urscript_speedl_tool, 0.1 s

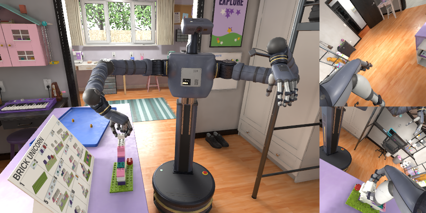R -177 439 769, 1 100 1, 99 -1 12, 26, tips 15 25 124, 23 66 125, 7 66 125, -10 43 56, -22 42 51. L 467 242 720, 0 100 0, 9 0 100, 96, tips 15 12 123, 21 -106 124, 4 -106 125, -13 -107 122, -28 -104 102. Base. Camera 614, 0 36 93, 100 0 0

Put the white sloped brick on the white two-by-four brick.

speedl(in_tool([0.003, -0.004, 0.022, 0.04, -0.07, -0.03]), a=5) # right
rq_move(225) # right
set_thumb([0.000, 0.000, 0.000]) # right
set_index([0.000, 0.000, 0.000]) # right
set_middle([0.000, 0.000, 0.000]) # right
set_ring([0.000, 0.000, 0.000]) # right
set_little([0.000, 0.000, 0.000]) # right
speedl(in_tool([0.000, 0.000, 0.000, 0.00, 0.00, 0.00]), a=5) # left
rq_move(0) # left
set_thumb([0.000, 0.000, 0.000]) # left
set_index([0.000, 0.000, 0.000]) # left
set_middle([0.000, 0.000, 0.000]) # left
set_ring([0.000, 0.000, 0.000]) # left
set_little([0.000, 0.000, 0.000]) # left
set_base([0.000, 0.000, 0.00])
